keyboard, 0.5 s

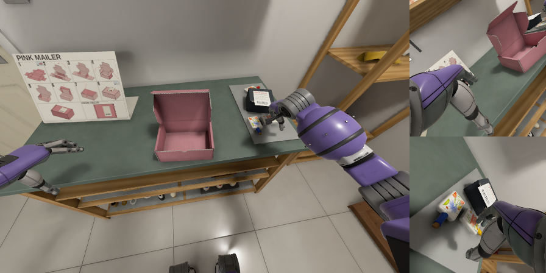R 323 453 445, 40 91 4, -11 0 99, 66, tips 15 6 124, 21 87 125, 4 88 125, -13 88 121. L -381 364 174, 5 97 26, -18 26 -95, 96, tips 15 12 123, 21 -105 124, 4 -106 125, -12 -107 122. Base. Head -9 52. Camera 1268, 0 78 62, 100 0 0

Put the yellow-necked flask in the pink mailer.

R> d25 f3 w11 k1 e1 j14 x19 thumb 0 11 0 index 0 -12 0 middle 0 -10 0 ring 0 -11 0
